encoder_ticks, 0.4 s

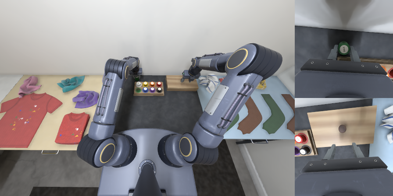R joints 4 39 -11 88 -16 38 -2, 560 -315 928, 21 0 -98, -1 -100 0, 53. L joints -18 75 -24 53 2 45 9, 680 100 837, 21 0 -98, -1 -100 0, 37. Torso joints 552. Base. Head 0 60. Camera 41 -1 1552, 50 0 -87, 0 -100 0
2094,2490,1922,3053,1865,2480,2027,53,1842,2897,1770,2654,2073,2565,2145,37,552,0,0,2048,2049,2731

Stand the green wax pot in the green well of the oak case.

2094,2490,1922,3054,1865,2480,2027,53,1835,2880,1769,2663,2072,2574,2145,33,552,0,0,2048,2048,2731
